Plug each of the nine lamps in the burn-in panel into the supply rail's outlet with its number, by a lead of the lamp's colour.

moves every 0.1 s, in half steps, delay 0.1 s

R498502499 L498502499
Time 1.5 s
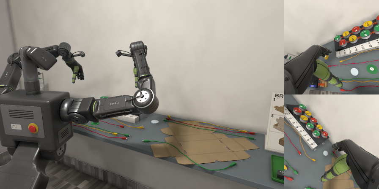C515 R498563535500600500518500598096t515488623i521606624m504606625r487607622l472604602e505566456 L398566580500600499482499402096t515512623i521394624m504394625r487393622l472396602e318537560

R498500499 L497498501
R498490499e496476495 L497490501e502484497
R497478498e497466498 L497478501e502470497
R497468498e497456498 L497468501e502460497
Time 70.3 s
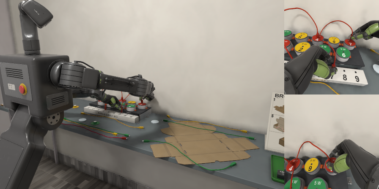C515 R500608614449572547568500573008t516530624i516564626m507544568r490540561l478539556e496560498 L464617592567573489485499401009t516470624i515436626m506457571r490459562l478460556e351587571

Rt499505500i500494500m499499506r500500504l500500504 Lt500496500i501506500m500500503r500501504l501501503
R496500500r500500503 L500500500
R495502504t499505500i500493500m500501503 L502500501i501506500
Rt500505500i501493500 L503500499t499496500i500506500
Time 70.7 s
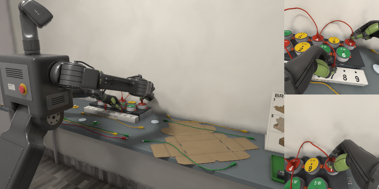C515 R500608614449572547568500573001t515534624i516559626m506543574r490540566l478539560e496560498 L465617592567573489485499401003t516467624i516441626m506457574r490460566l479461559e351587571

Rt500504500i501493500 Li500506500
R499500497t500505500i501494499 Lt500497500i501506499
R500500496t501505498i501493497l501500499 L496502500t500499500i501503499
R501502494t501509496i502490496m500500497r500500497l501500498 L496504500t500494498i501507497m500500499r500500499l500499499
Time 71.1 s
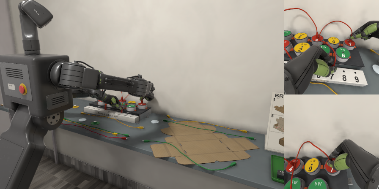C515 R500608614449572547568500573000t515536625i516555626m506543574r490540566l478539560e496561498 L465617592568573489485499401000t515466625i516445626m506457574r490460566l479461559e351587571

R503506492501498498500t502515495i503484494l501500497 L494506499503502499500t501487496i502511496m500500497r500500497l500500498
R501510491505494496500t501510497i502489497m500500497r500500497 L494512499506506499500t501484494i502515494l501500497
R500516493506490494500t500511497i501489496m500500497r500500497l501500497 L494520499508508498500t501484494i503515494m500500497r500500497l501500497
R499524494507490493500t500512496i501487495m500500497r500500497 L494526499510510499500t501484494i503517493m500500497r500500497
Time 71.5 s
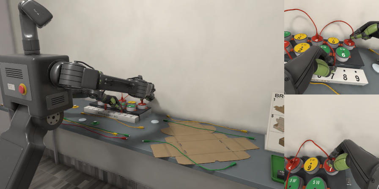C515 R500608613449572548566496575000t516537625i518553626m506543571r490540563l479539557e496562497 L464617592568572489482502402000t516464624i516447625m506457571r490460564l479461557e350587571

R499530494505490492500t500514495i502485494m500500497l501501497 L494532499509510501500m500500497r500500497l501500498
R500530496t500516495i502484494m500500497r500500497 L496530500m500500497r500500497l500500498
Rt500518494i502482493m500500497l500500498 L497530501501502503500m500500497r500500497l500500498
Rt500519493i502481492m500500497r500501497l500500498
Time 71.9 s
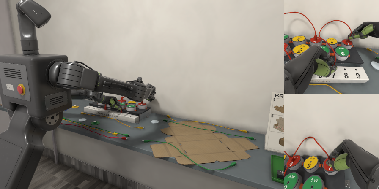C515 R500609612449571549561490578000t516536625i517552626m506544567r490540560l480540554e495566497 L464618591569571490477508403000t518464624i518447625m506457568r490460560l479461554e348588571

R498530499m500500497 Lm500500497r500499497l500499498
Rl500501499
R501530503497496498500t500520493m500501498r499501499l500501499 L500530504500500504500
R503532507499496497500 L499534509501502506500m500499498r499499499l500499499
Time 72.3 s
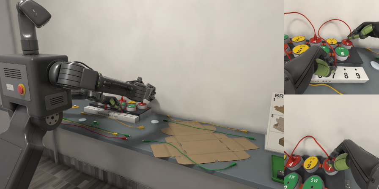C515 R500609612449571549561490578000t517536625i518551626m506544564r490541557l479540552e495566497 L464618591569571490476509403000t518464624i518447625m506456564r490459557l479460552e348588571

R504538505500494496500 L499540509504504505500
R503546502501492494500r500501499l500501499 L497546508507506504500
R503552499503490492500 L497548505508510503500t497486495i501515494r500498499l500499499
R504550498503490492500 L494554506507510504500t496492498i501509497m500500501r500498500l500499500e493502500
